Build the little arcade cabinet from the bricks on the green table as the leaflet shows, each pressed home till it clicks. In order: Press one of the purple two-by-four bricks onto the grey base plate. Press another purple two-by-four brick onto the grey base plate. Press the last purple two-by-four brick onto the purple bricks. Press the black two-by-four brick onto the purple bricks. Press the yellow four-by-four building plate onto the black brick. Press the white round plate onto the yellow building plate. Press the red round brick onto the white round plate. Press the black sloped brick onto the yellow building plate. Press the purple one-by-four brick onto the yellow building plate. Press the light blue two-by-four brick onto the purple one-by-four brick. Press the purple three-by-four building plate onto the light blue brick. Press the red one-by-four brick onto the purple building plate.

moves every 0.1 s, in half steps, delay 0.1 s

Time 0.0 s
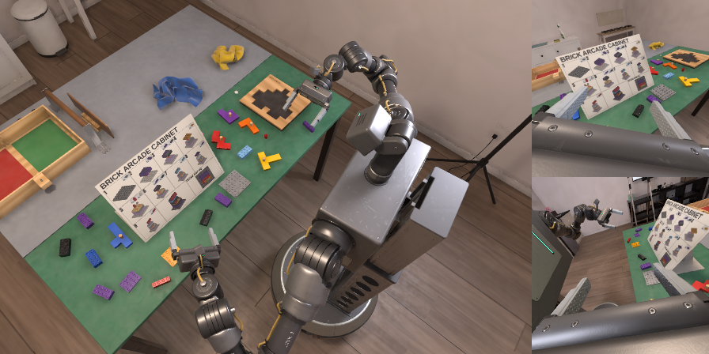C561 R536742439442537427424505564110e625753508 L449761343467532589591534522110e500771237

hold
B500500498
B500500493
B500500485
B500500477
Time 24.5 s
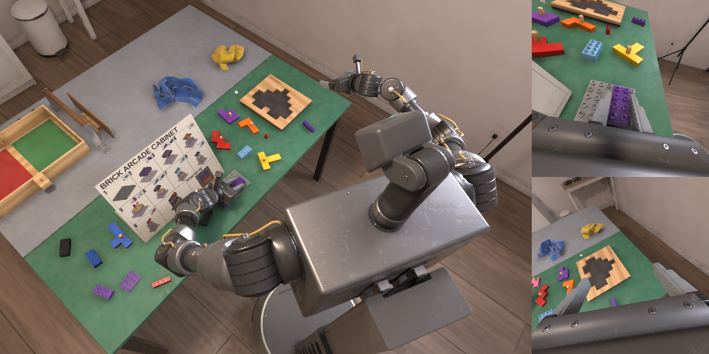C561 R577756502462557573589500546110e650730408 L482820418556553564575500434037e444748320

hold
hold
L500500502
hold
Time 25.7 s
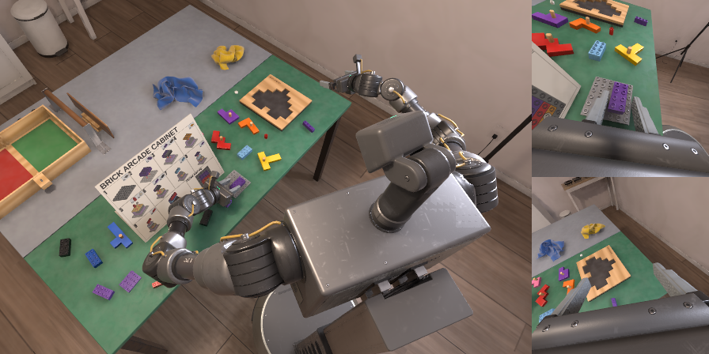C561 R577756502462557573589500546110e650730407 L477813412551558563578500437041e438745313

L459500451493492507538
L470506463493494505500
L480506476495496503500
L490508486
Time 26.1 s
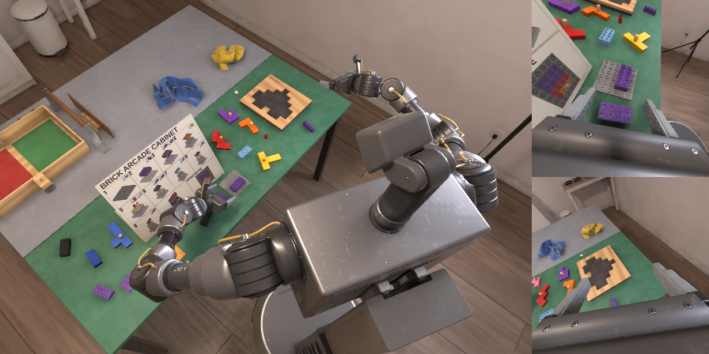C561 R577756502462557573589500546110e650730407 L469813402545564563581500442083e432742303

L495506493
hold
hold
hold
L500510500
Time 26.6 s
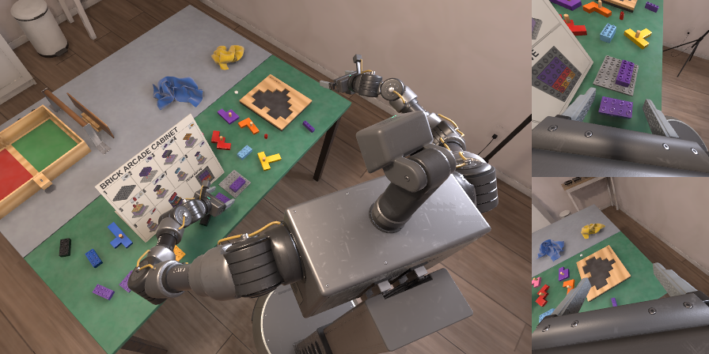C561 R577756502462557573589500546110e650730407 L468814401545564563581500442083e431742301

L498522500498498500500
L498532500
L500534500500500500500
L500526500
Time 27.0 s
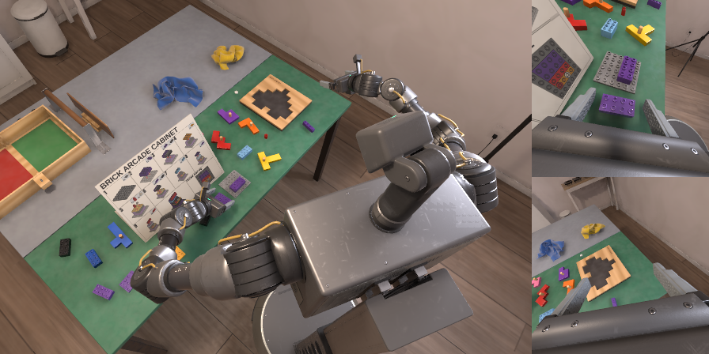C561 R577756502462557573589500546110e650730407 L468817401544565562582500442083e433743303

L500514500
L500506500
hold
hold
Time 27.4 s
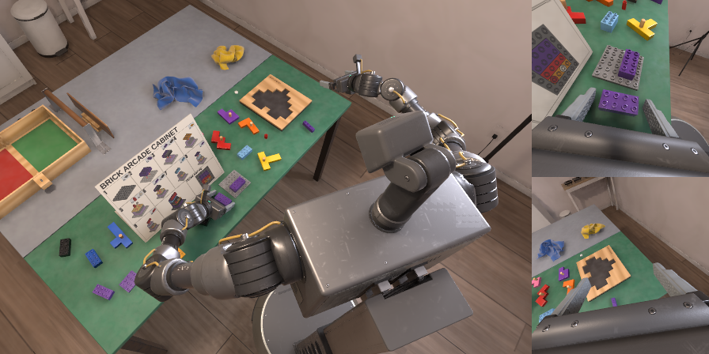C561 R577756502462557573589500546110e650730407 L468822401544564562582500442083e434745304

L500500500500500500460
L500500500500500500460
L500500500500500500460
L500498500500500500460
L500498500500500500490
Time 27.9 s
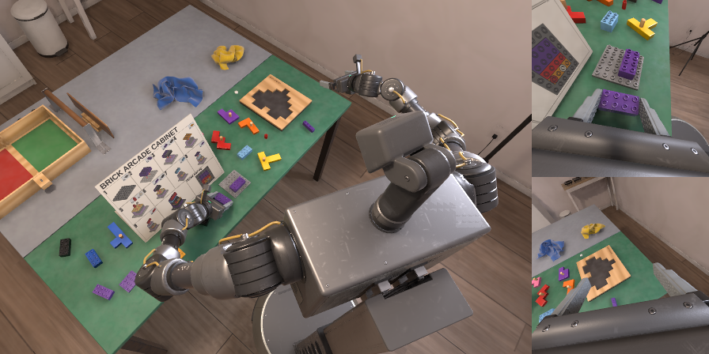C561 R577756502462557573589500546110e650730407 L468822401544564562582500442063e434745304

L500500500500500500490
L500500500500500500490
hold
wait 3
L500488502500498500500
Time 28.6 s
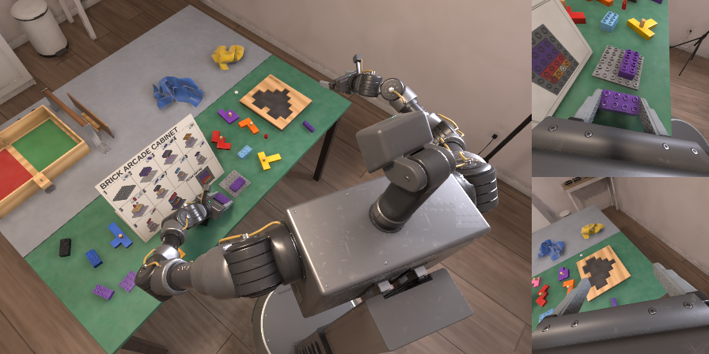C561 R577756502462557573589500546110e650730407 L468822401544564562582500442062e434745304

L503474505500494500500
L506462511500490500500
L509458520500484500500
L513460531500476500500
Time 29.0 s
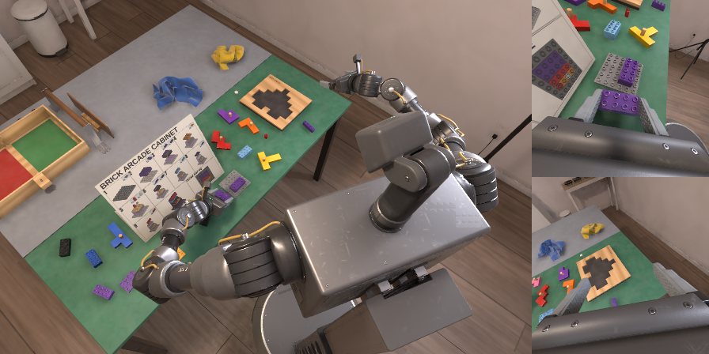C561 R577756502462557573589500546110e650730407 L469816403541565565585500447062e433744302

L516468537500470500500
L519476542502466500500e535532500
L519484544502464500500e546538505
L518494541500462500500
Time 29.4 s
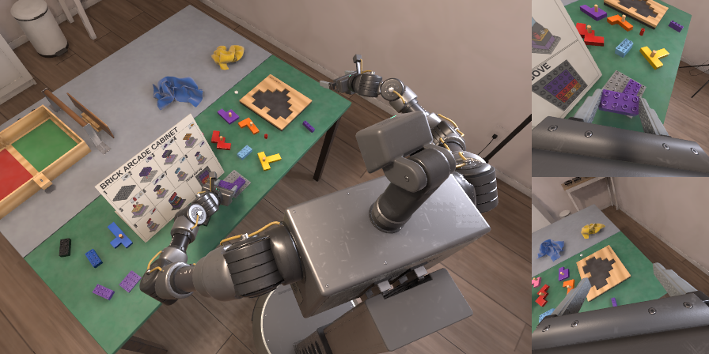C561 R577756502462557573589500546110e650730407 L472809411525564572595500468062e437747302

L516498541500462500500
L514502537500460500500
L513502533500460500500
L510502526500462502500
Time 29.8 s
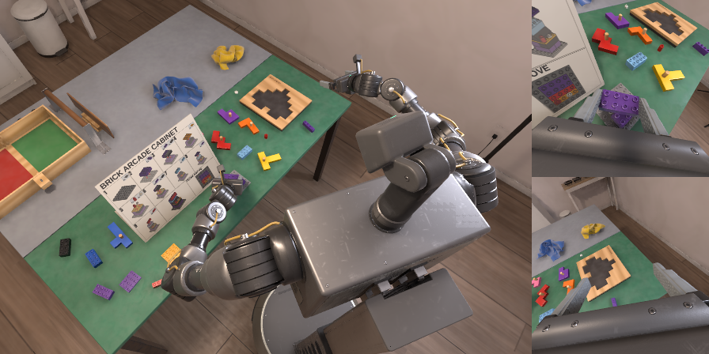C561 R577756502462557573589500546110e650730408 L475809420504564576600499496062e449755305

L506502523502462502500
L503502519502462502500
L500502512500460500500
L497502508500460500500
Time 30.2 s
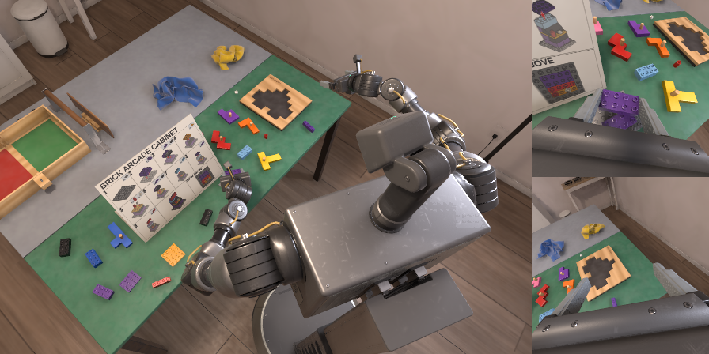C561 R577756502462557573589500546110e650730408 L477809424482564575597499524062e461761310

L495502503500460502500
L492502501500462502500
L492504499500462502500
L490508498500462502500
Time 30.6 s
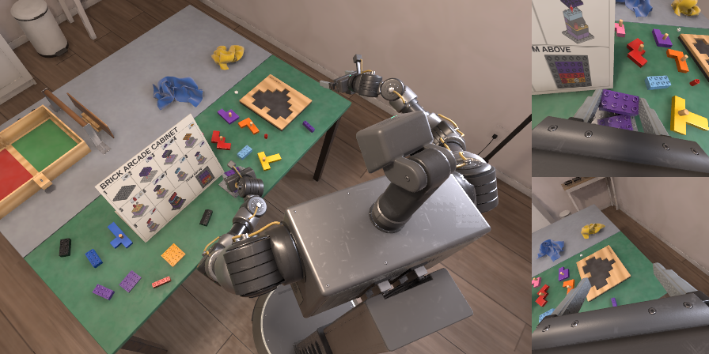C561 R577756502462557573589500546110e650730408 L475810425462565566586499550062e472763317

L490512496500464502500
L490516496500470502500
L495520495500474500500
L496522497500482500500
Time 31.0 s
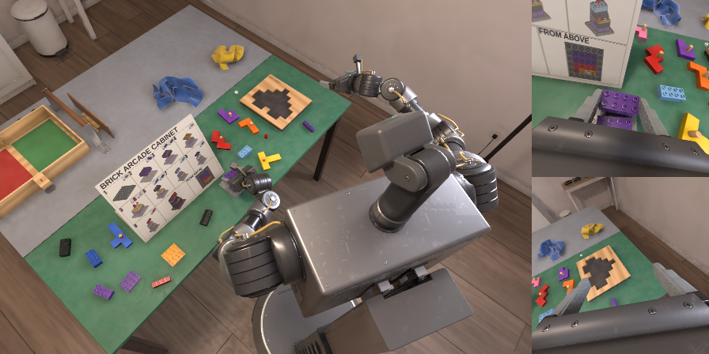C561 R577756502462557573589500546110e650730408 L474813424447564555571499570062e482762327

L498522498500490502500
L498516500
L498510500500498500500
hold
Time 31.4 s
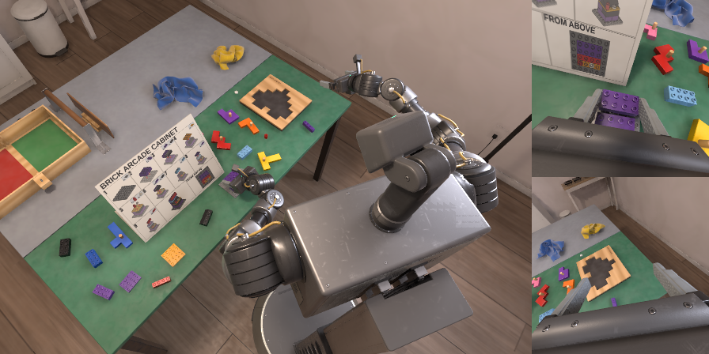C561 R577756502462557573589500546110e650730407 L473817424442564551566500575062e487762330

hold
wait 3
L503502496
L507504493
L507506495
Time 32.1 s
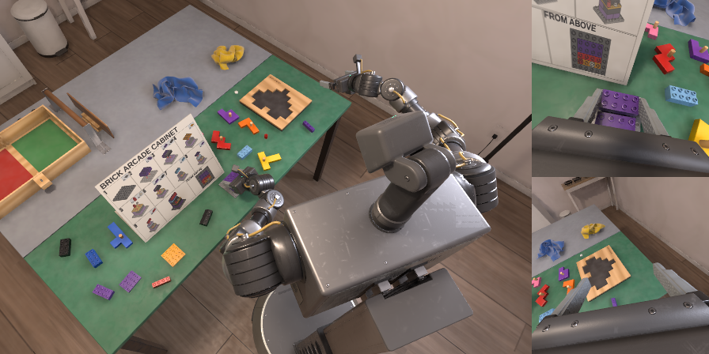C561 R577756502462557573589500546110e650730407 L473818423442564551566500575062e488762330

L502506498
L500506500
L500506500
hold
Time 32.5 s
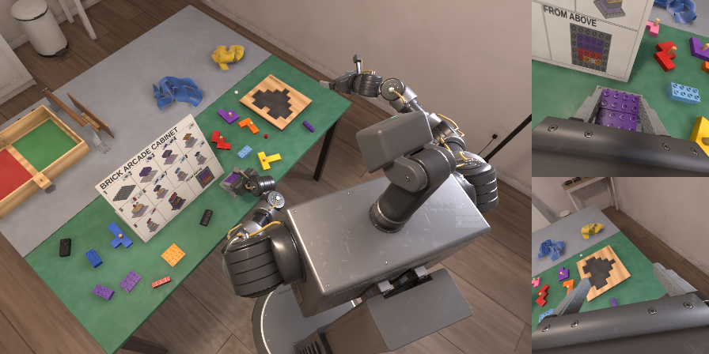C561 R577756502462557573589500546110e650730407 L474819423442564550566500575062e489762330

L502502500
L500502500
L496504497
L498510498498500500500
L500518498496500499500
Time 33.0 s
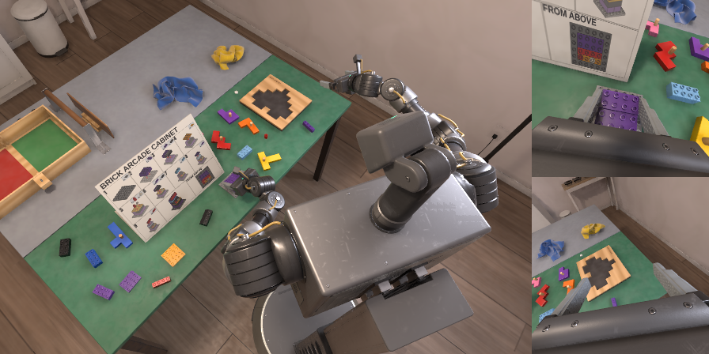C561 R577756502462557573589500546110e650730407 L474819423442564551566499575062e489762330

L500524498494500497500
L500532498
L500528498494500497500
hold
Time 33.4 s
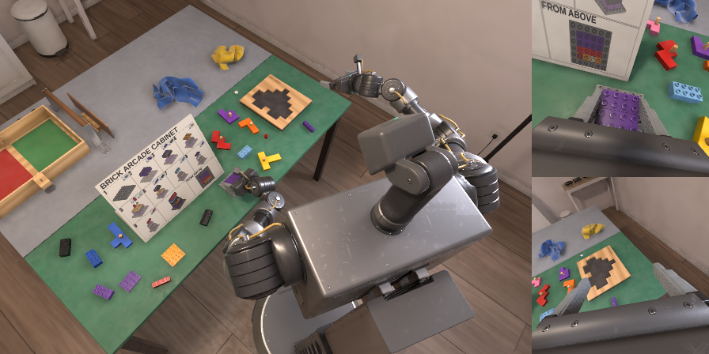C561 R578756501462557573589500546110e650730407 L474820423442564550566500575063e490762330

hold
hold
L500510498498500498500e505504493
L500498498500500498510
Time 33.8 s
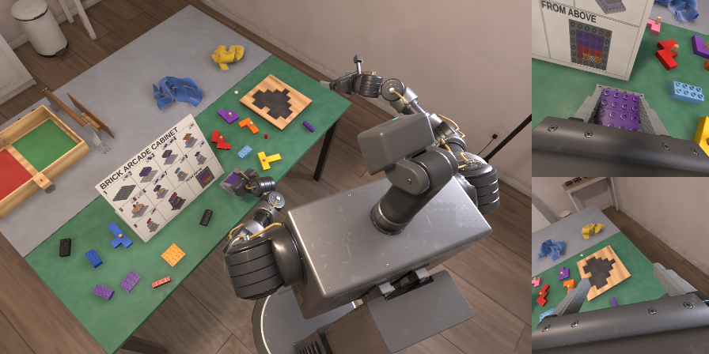C561 R577756501462557573589500546110e650730407 L474821423442564550566501575063e490762331

L498496500
hold
hold
R498498498
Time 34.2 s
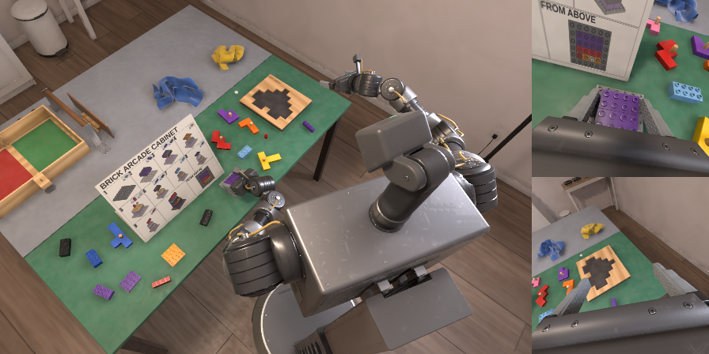C561 R577756502462557573589500546110e650730408 L474820423442564550566500575073e490762330

hold
hold
hold
hold
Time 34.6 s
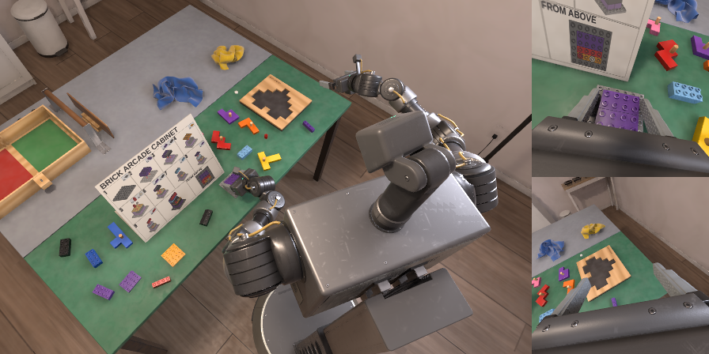C561 R577756502462557573589500546110e650730408 L474820423442565550566500575073e490762330

R502500498 L500486498
L497472495
L489458490
L481448481500500500479
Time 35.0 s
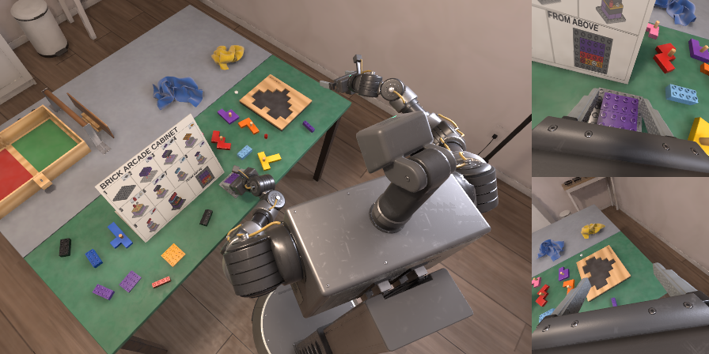C561 R577756502462557573589500546110e650730407 L473816422442565550566500575073e488762329

L467448466502500502500
L453452452
L439464439
L429478429
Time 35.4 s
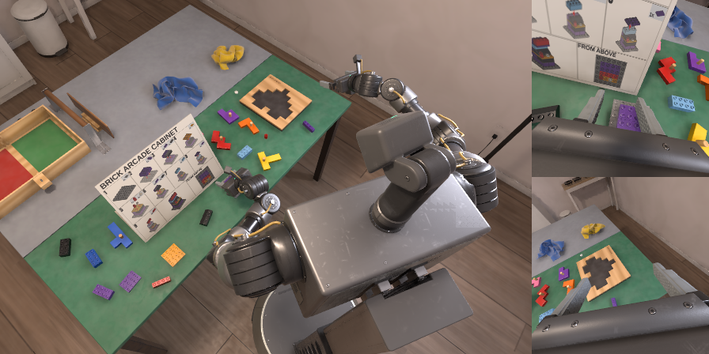C561 R577756502462557573589500546110e650730407 L467806415442564551566500575055e478763324

L424492423502498502500
L422500420
L422504420502498502500
L422506420502498502500
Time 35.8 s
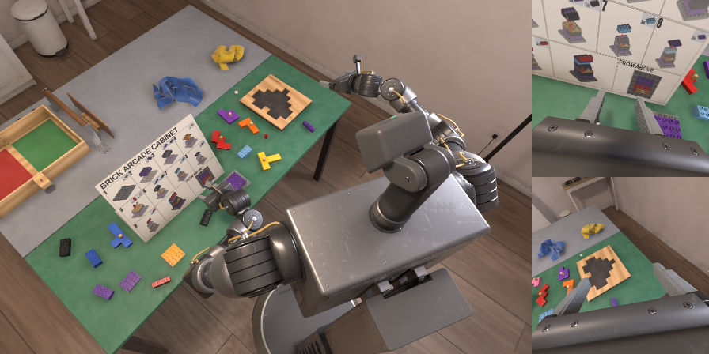C561 R577756502462557573589500547110e650730407 L449804398441563551565500576052e462762309

L422508420502498502500
L424508421502496502500
L422508420502496502500
L422508420502496502500
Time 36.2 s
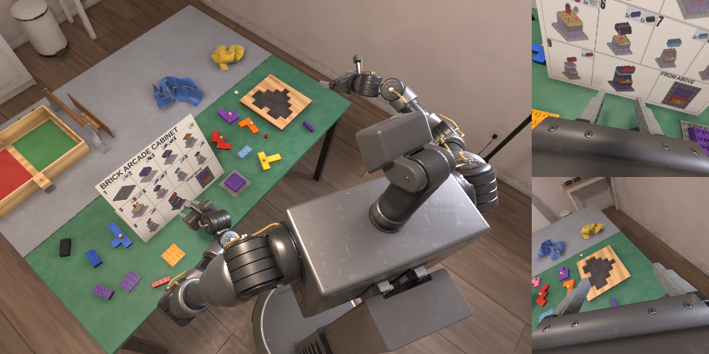C561 R577756502462557573589500547110e650730407 L432805380439561550563500577052e448756290

L422506420502494502500
L422506420502494502500
L422508420502494502500
L422508420500492502500
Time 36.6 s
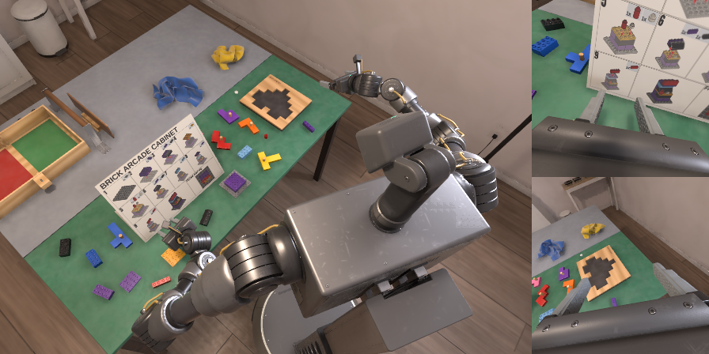C561 R577756502462557573589500547110e650730407 L415807363436560549560500580052e437746274

L422508418500490502500
L422508418502490502500
L422508418502490502500
L422506418500488500500
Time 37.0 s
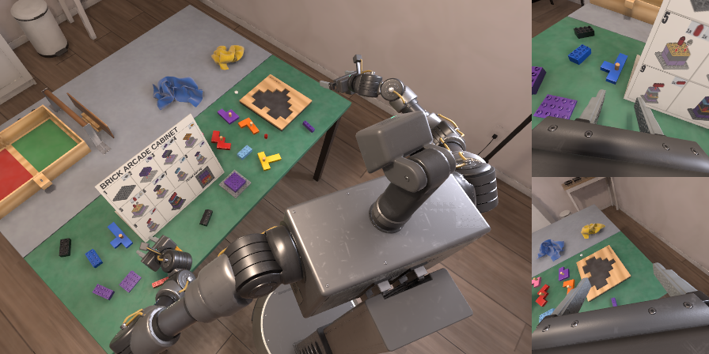C561 R577756502462557573589500546110e650730407 L398809346432558545555500584052e430734263

L422506418500488500500
L420506418500488502500
L424508421502488502500
L429508426502488502500
